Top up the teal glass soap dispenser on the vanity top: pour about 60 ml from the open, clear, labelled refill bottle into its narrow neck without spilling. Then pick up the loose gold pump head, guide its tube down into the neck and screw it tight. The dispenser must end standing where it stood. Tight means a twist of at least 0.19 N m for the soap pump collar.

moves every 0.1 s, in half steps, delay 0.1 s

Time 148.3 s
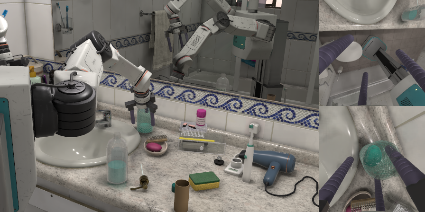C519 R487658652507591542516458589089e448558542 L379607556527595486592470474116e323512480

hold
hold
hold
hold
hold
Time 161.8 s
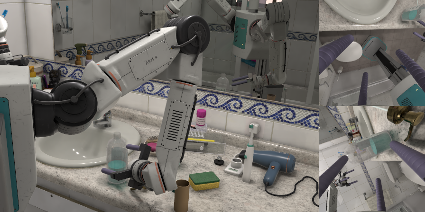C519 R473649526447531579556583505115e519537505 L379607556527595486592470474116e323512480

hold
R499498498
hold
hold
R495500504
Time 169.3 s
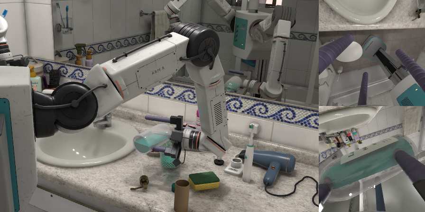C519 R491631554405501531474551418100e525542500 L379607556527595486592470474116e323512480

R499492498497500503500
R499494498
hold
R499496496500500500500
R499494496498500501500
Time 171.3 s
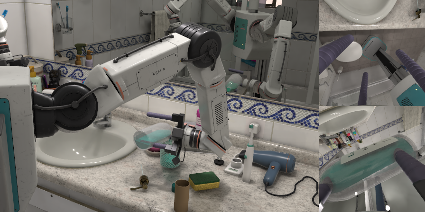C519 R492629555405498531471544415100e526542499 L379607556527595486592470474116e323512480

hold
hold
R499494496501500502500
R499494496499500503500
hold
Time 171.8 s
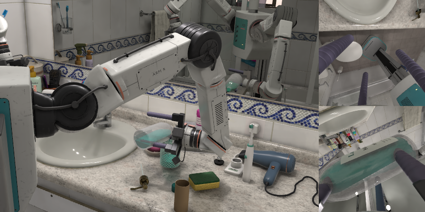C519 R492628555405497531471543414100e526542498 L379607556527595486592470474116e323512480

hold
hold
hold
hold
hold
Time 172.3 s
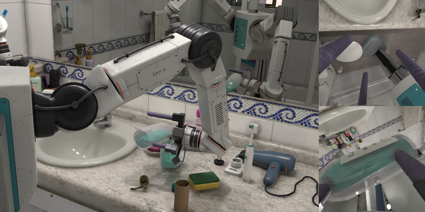C519 R492628555405497531471542414100e526542498 L379607556527595486592470474116e323512480

R499492498498500501500
R499490498
R499492498498500501500
hold
hold
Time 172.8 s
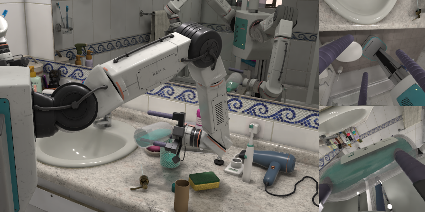C519 R492627555405497531470540413100e526542498 L379607556527595486592470474116e323512480

hold
R497496497501500502500
R497496497499500503500
hold
hold
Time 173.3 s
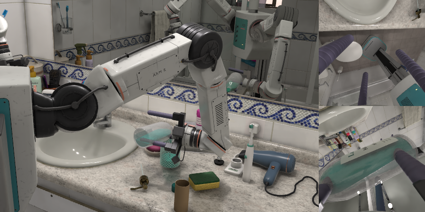C519 R492627555405496531470539413100e526542498 L379607556527595486592470474116e323512480

hold
R499492496498500501500e496500508
R499490498e493500511
R499492498498500501500e496502508
hold
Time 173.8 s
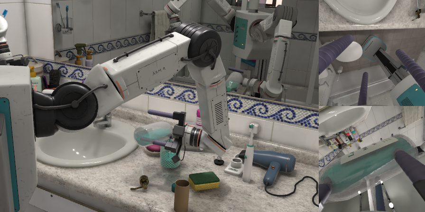C519 R492627556405496531470538413100e525541499 L379607556527595486592470474116e323512480

hold
R499498496
hold
hold
hold
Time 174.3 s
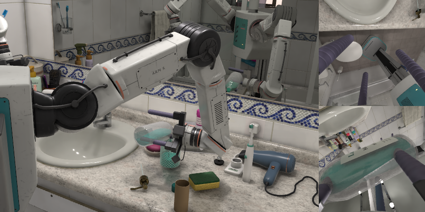C519 R492627556405496531469537412100e525541499 L379607556527595486592470474116e323512480

R499496498500500500500
R499494498498500501500
hold
hold
hold
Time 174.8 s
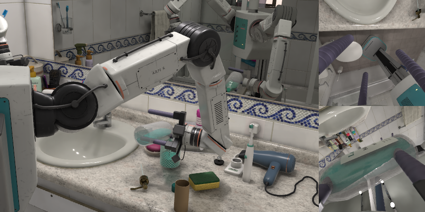C519 R492626556405496531469536412100e525541499 L379607556527595486592470474116e323512480

hold
hold
hold
hold
hold
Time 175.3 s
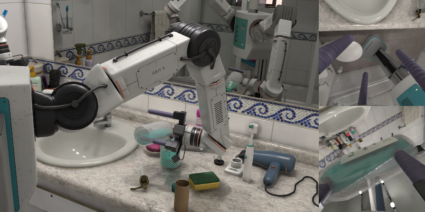C519 R492626556405496531469536412100e525541499 L379607556527595486592470474116e323512480

hold
R497500497504500499500
R496504495509500495500
R496510495512500492500
R495516493518500485500
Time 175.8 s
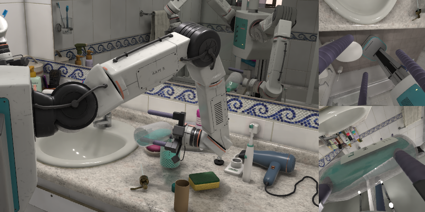C519 R492627556405496531470538413100e525542499 L379607556527595486592470474116e323512480

R495522493523500481500
R496522495523500481500
R497518497524500483500
R498514494521500486500
R498512494515500488500
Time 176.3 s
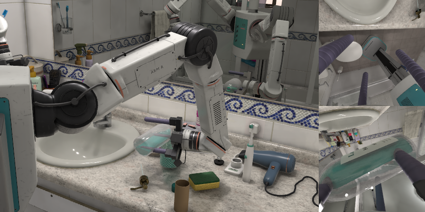C519 R491633555405504531477560423100e523542502 L379607556527595486592470474116e323512480

R498510494511500490500
R495508493511500490500
R493506487515500488500
R489506481519500487500e486492514
R486508477522500484500e481488517
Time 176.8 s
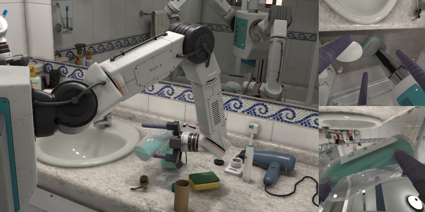C519 R491637554406510532484572433100e521541504 L379607556527595486592470474116e323512480

R486510479525500481500e480486516
R490508482529498479500e482488515
R493508486529498479500
R495508491528500477500
R495506493528500477500
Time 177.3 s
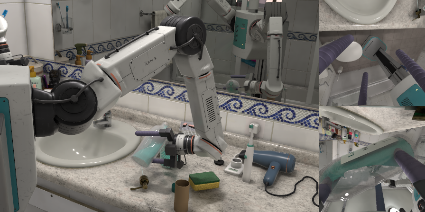C519 R488640549408518535499588453100e516537508 L379607556527595486592470474116e323512480

R496502495529500479500
R499500496529500479500
R499498498531500479500e481490511
R497498499530500477500
R490498497526502478500
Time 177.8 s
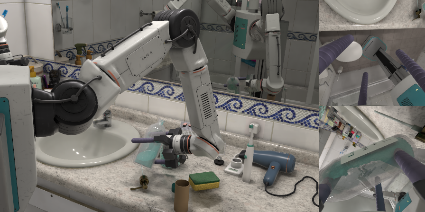C519 R488641549412525541516596476100e511533510 L379607556527595486592470474116e323512480

R482498496524506479500
R466498495524512479500
R451498494522516479500
R438498492521520480500e472482510
R432498492519522481500e475486509
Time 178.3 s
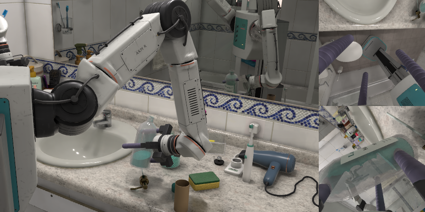C519 R481642548423531556537593499100e505527512 L379607556527595486592470474116e323512480

R433502492517524481500e487494507
R437504490517522481500e501506502
R448514491514518485500e516524503
R461524493511514488500e524542508
R477538495508508493500e530556513
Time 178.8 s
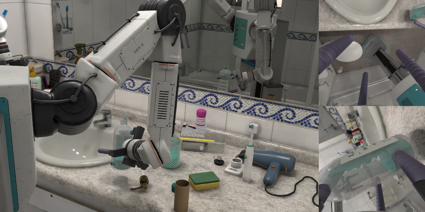C519 R465644547441532574552585504100e503527513 L378607556527595485592470474116e323512480

R489544498503504497500
R496540499
R499530498
R499518496
R499506496501500497516
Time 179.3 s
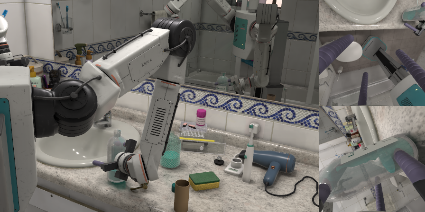C519 R461655547447531579556583505100e511540515 L379607556527595486592470474116e323512480

hold
R499498498500500500500
hold
hold
hold
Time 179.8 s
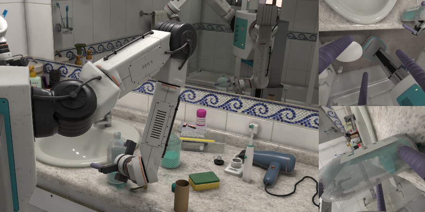C519 R461656547447531579556582505116e511542515 L379607556527595486592470474116e323512480

R499498496
hold
hold
hold
hold
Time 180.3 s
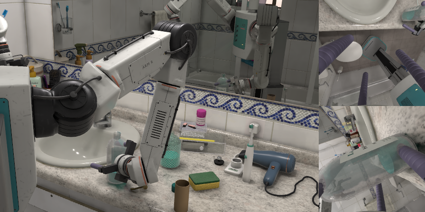C519 R461656547447531579556582505116e511542515 L379607556527595486592470474116e323512480

hold
hold
hold
R503496490
R510494481
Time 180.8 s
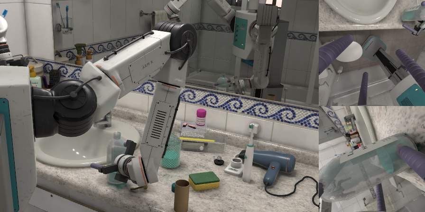C519 R461656547447531579556582505116e511542515 L379607556527595486592470474116e323512480

R520490467
R526486455
R531482449501496497500
R529480451502492495494
R521480465505486490500e477482512
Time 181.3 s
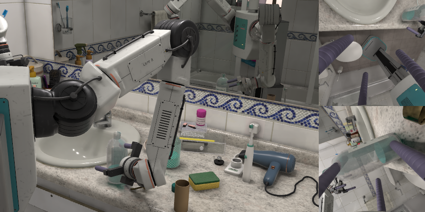C519 R466654539447531579557582505116e512540513 L379607556527595486592470474116e323512480

R515480478505480485489
R509480488506474481500
R504478494505472479494
R502478495508472480500
R504478494508472480494
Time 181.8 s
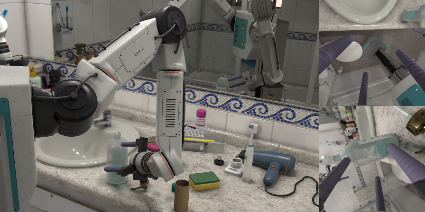C519 R471649532437537568566572521099e501532518 L379607556527595485592470474116e323512480

R506478494507470478500
R507478495507470478495e433476521
R505478496505472479500
R505478496505472479494
R506480494507470478500
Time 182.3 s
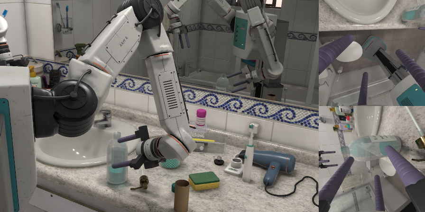C519 R473643532429547552569556545088e485525523 L379607556527595486592470474116e323512480

R506480494508470480494
R506480494508472480500
R509480495507472478496e434492513
R509480495505470479500e433496513
R509484495505470479500e440500511
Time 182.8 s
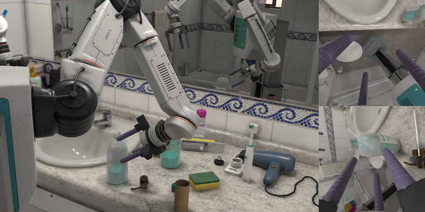C519 R475638531427559535564539567072e468520525 L379607556527595486592470474116e323512480

R516490497507472478500e448504510
R520492497507472478500e453510510
R522498496506470481500e456516513
R524500496505470479500e458520513
R525502498507472478500e458522513
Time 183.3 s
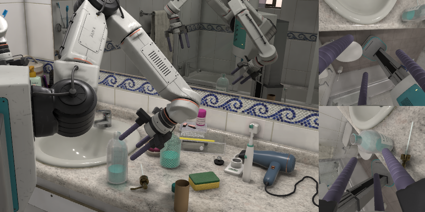C519 R480636530433571519548523584072e454522528 L379607556527595486592470474116e323512480

R525502498507472478500e458524513
R525502498505472479500e458526513
R523504498505470479497e456530513
R518510498507470478500
R514514497507472478500
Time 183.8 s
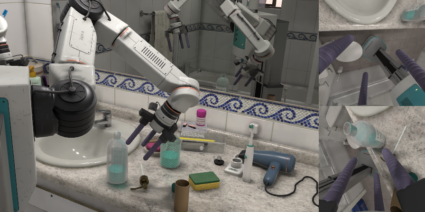C519 R487637530445583506526510596070e442528531 L379607556527595486592470474116e323512480

R509518495507472478500
R507522495507472478497
R505524496505472479500e443546506
R505524496505472479500e442548504
R505524496507472478500e442546499
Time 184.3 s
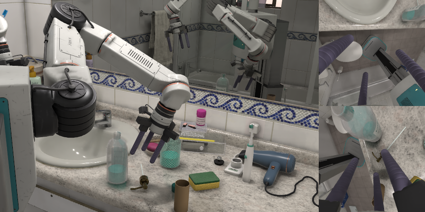C519 R490643530462592499500501600066e428538533 L379607556527595486592470474116e323512480

R506522498507472478497e441544495
R505520496505472479500e444544492
R505520496506474481500e440570494
R506518498507478483500e436604493
R504514499504482486500e441622489
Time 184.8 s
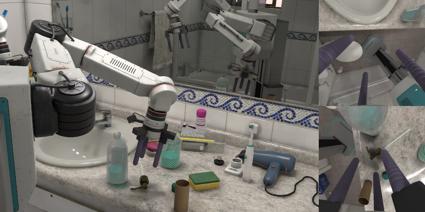C519 R492650530481598497473498596063e413552532 L379607556527595486592470474116e323512480

R504512499504484488500e452616485
R503512497504484488497e458606477
R503514497504482488500e464608470
R504514499506482487500e469600466
R502510499505488490500e482568473
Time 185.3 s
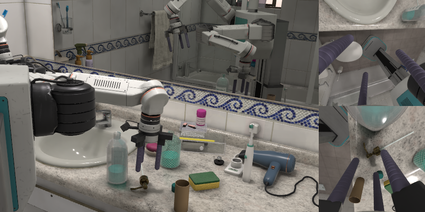C519 R493654530494600498457499590060e400583527 L379607556527595485592470474116e324512480

R499504498502494495500e492536484
hold
hold
R499498498
hold
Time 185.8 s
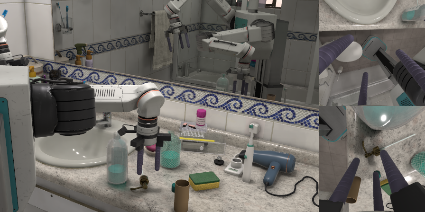C519 R494655530499600500451500587060e397593523 L379607556527595486592470474116e324512480

hold
R499498498500540500500
R499498498500580500500e501462508
R499496498500592500500
R499496498500592500500e503460508
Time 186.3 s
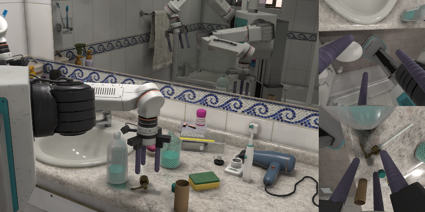C519 R494656530499600500471500596060e397588524 L379607556527595486592470474116e324512480

R499498498500592500500
R499498496500592500500e499462504
R499496496500592500500
R499498496500588500500e503464503
R499498498499588498500
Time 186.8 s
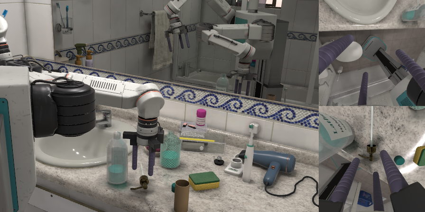C519 R494656530499600501562500578060e398577526 L379607556527595486592470474116e323512480

R499498498499588498500e502470499
R499496498500586500500
R499496498500582500500e507468502
R499498498500554500500
R499498496500520500500
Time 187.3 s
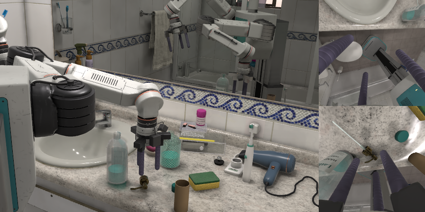C519 R494655530500600501599500515060e399567527 L379607556527595486592470474116e323512480

hold
hold
R499504498
R499514498500500500497e503494503
R501526497e511492507
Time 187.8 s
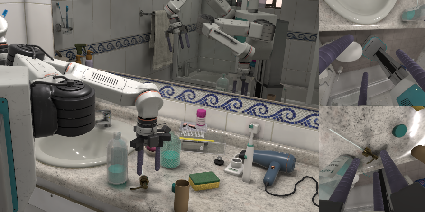C519 R494656530500600501600500499060e399566527 L379607556527595486592470474116e324512480

R502536499502500499494e516490509
R502542499e521490512
R500540500e519492510
R499534498e516494509
R499526496e515498507
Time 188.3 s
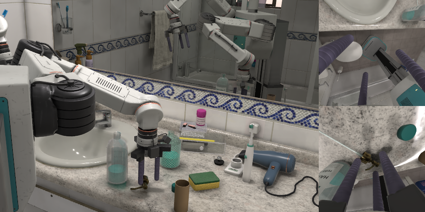C519 R494665531500600501600500499054e405563530 L379607556527595486592470474116e324512480

R499516498e510498505
R499510498e508494504
R499502498e503494501
Re500496500
hold
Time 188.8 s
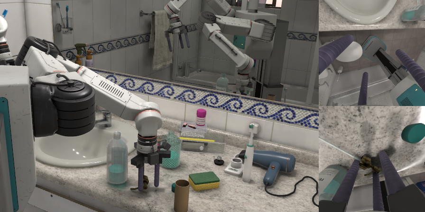C519 R494671531500600501600500499054e408562532 L379607556527595486592470474116e323512480

R499498498500500500481
hold
hold
hold
hold
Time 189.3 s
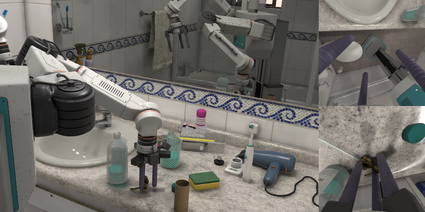C519 R494671531500600501600500499038e408561532 L379607556527595486592470474116e323512480

hold
R499488498500500500496
R499474498e501470496
R497456497e506446492
R497438497498502501500e499442485
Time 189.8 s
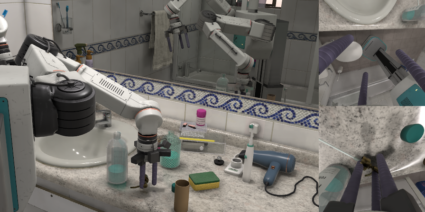C519 R495670531500600501600500499037e408558531 L379607556527595486592470474116e323512480

R500422500498506505500e504446486
R501414504495510510500e515442488
R503412508493516517500e531434493
R501414510493522522500e545434495
R502424512492526524500e556438497
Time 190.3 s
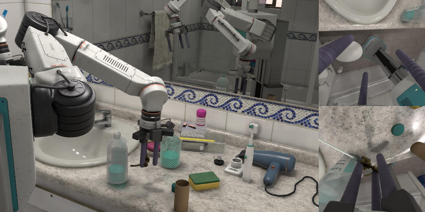C519 R494651532495600499600505493037e412541528 L378607556527595486592470474116e323512480

R504436511490526525500e564446501
R503450514490526525500e571456502
R504462518490526525500e575462503
R504470518490526527500e580468504
R504472518492526526500
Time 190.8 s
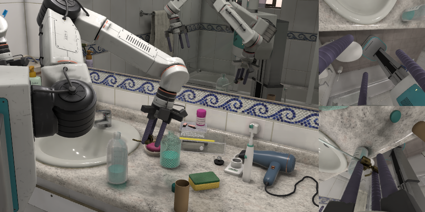C519 R496633536469595494590527465037e429527528 L379607556527595486592470474116e323512480

R504474518492526524500
R504474518490526525500
R503472520492526526500
R505470520492528526500e578482487
R505470520492528524500
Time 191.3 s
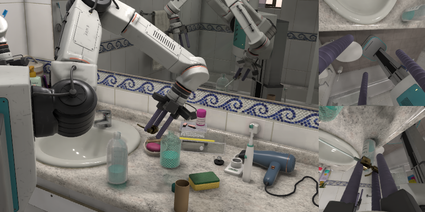C519 R497627542448585495572541444037e452518526 L379607556527595486592470474116e323512480

R505472521492526524500
R505472521490526527500
R507470519490526527500
R507470519492526524500
R505470521492528524500e563498474
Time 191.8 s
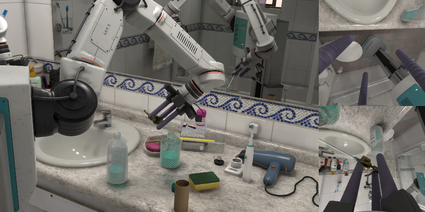C519 R499618549427568505541549423037e473514519 L379607556527595486592470474116e323512480

R505470521492528526500e563500474
R507470521490526527500
R508470523490526525500e555504474
R510472522492526524500e543506478
R510470522492528524500e544506474
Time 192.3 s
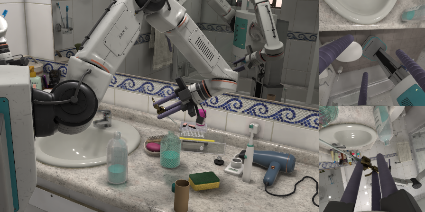C519 R501612555416552517511548413037e489513511 L379607556527595486592470474116e323512480

R508470523490528527500e544504469
R509470520492526526500
R510470522492526524500
R512470521490526525500
R512470523490528525500
